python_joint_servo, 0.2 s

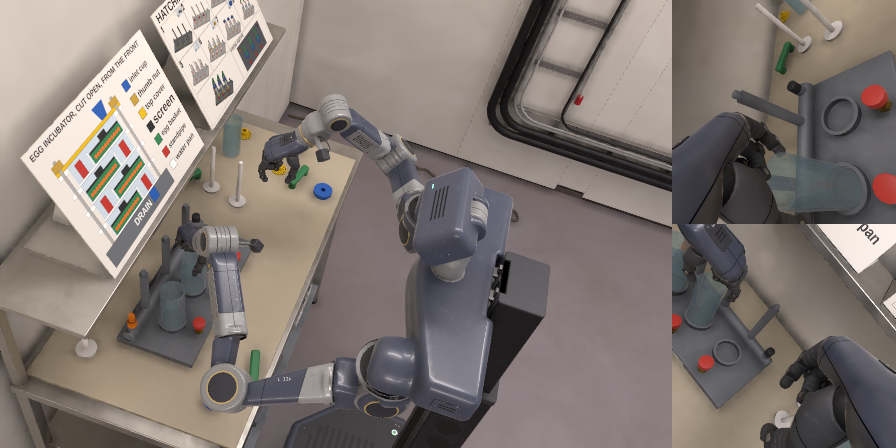R joints 62 82 -47 104 81 -98 15, 464 -269 1118, -1 1 -100, 94 34 0, 25, tips 15 19 124, 15 74 125, 7 44 74, -10 40 66, -22 39 59. L joints 12 76 -65 77 58 -72 -6, 581 -47 1000, 22 11 -97, -50 87 -1, 42, tips 15 -7 124, 15 -85 125, 6 -43 72, -10 -40 62, -21 -38 57. Torso joints 554. Base. Camera 184 898 2344, 6 -66 -75, -94 -28 17
right.servo_j([1.084, 1.439, -0.821, 1.815, 1.416, -1.709, 0.260])
right.gripper.move(0.025)
right.move_thumb(0.015, 0.019, 0.124)
right.move_index(0.015, 0.074, 0.125)
right.move_middle(0.007, 0.044, 0.074)
right.move_ring(-0.010, 0.040, 0.066)
right.move_little(-0.022, 0.039, 0.059)
left.servo_j([0.202, 1.328, -1.137, 1.349, 1.017, -1.249, -0.103])
left.gripper.move(0.042)
left.move_thumb(0.015, -0.007, 0.124)
left.move_index(0.015, -0.085, 0.125)
left.move_middle(0.006, -0.043, 0.072)
left.move_ring(-0.010, -0.040, 0.062)
left.move_little(-0.021, -0.038, 0.057)
torso.move(0.554)
base.move(0.000, 0.000, 0.000)

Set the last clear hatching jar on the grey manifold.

right.move_little(-0.021, 0.039, 0.059)
left.move_thumb(0.015, -0.008, 0.124)
left.move_middle(0.006, -0.043, 0.074)
left.move_ring(-0.009, -0.040, 0.065)
left.move_little(-0.021, -0.038, 0.058)
